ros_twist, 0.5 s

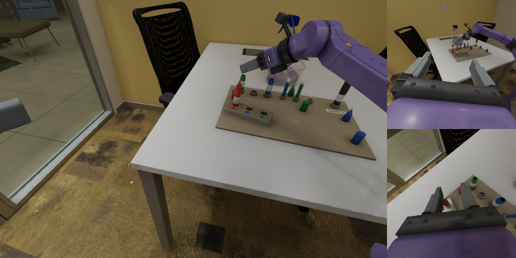R 655 -376 888, 77 31 -56, 37 -93 0, 43. L 377 139 1024, 57 -82 -8, -81 -55 -20, 94. Base. Camera 131 -24 1126, 73 -22 -65, -29 -96 0

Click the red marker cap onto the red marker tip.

right_twist: {linear: {x: 0.056, y: -0.013, z: -0.125}, angular: {x: 0.00, y: -0.02, z: 0.10}}
right_gripper: {position: 0.043}
left_twist: {linear: {x: 0.000, y: 0.000, z: 0.000}, angular: {x: 0.00, y: 0.00, z: 0.00}}
left_gripper: {position: 0.094}
cmd_vel: {linear: {x: 0.000, y: 0.000}, angular: {z: 0.000}}
